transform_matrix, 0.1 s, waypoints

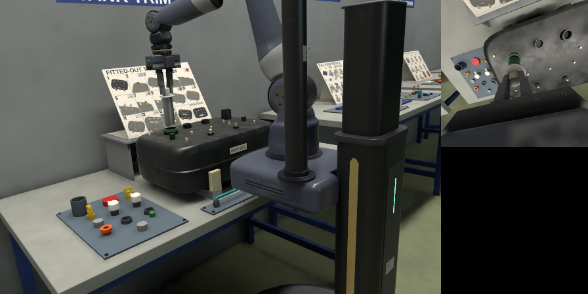R 493 131 337, 0 0 -100, 0 -100 0, 21. Base. Camera -521 791 447, 73 -64 -26, -67 -74 -7
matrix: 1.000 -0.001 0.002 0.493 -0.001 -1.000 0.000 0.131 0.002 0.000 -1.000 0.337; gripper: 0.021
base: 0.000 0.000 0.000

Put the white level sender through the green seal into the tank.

matrix: 1.000 0.000 0.000 0.492 0.000 -1.000 0.000 0.132 0.000 0.000 -1.000 0.331; gripper: 0.000
